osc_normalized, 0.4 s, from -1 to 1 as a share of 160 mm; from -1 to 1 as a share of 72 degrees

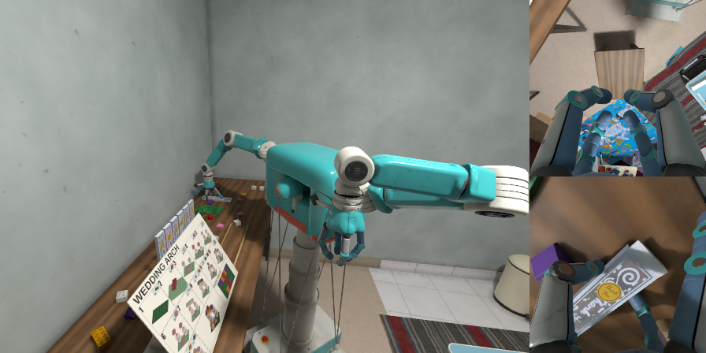R 212 -762 13, 1 0 -100, -60 -80 0, 42, tips 0 -28 123, 93 0 111, 0 27 123, -92 0 112. L 285 411 359, 0 0 -100, -62 -79 0, 23, tips 0 18 123, 18 0 123, 0 -18 123, -18 0 123. Base. Camera 680 721 710, -49 -80 -33, -86 51 3

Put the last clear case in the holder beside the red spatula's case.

[-0.130, 0.096, 0.008, 0.000, 0.000, 0.000, 0.57, 0.000, 0.000, 0.000, -0.022, 0.000, 0.017, 0.000, 0.000, 0.000, 0.004, 0.000, 0.007, 0.000, 0.000, 0.000, 0.000, 0.000, 0.000, 0.63, 0.000, 0.000, 0.000, 0.000, 0.000, 0.000, 0.000, 0.000, 0.000, 0.000, 0.000, 0.000, 0.000, 0.000, 0.000]
